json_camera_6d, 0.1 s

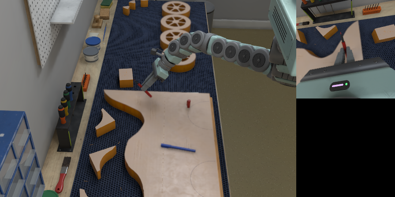R -19 -54 1832, -61 64 46, -10 -64 76, 10. Base. Camera 1269, 0 -77 -64
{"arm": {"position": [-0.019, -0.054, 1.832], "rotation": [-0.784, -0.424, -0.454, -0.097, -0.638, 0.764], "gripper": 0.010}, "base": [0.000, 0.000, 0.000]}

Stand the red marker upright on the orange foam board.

{"arm": {"position": [-0.001, -0.050, 1.825], "rotation": [-0.666, -0.536, -0.519, -0.082, -0.639, 0.765], "gripper": 0.000}, "base": [0.000, 0.000, 0.000]}
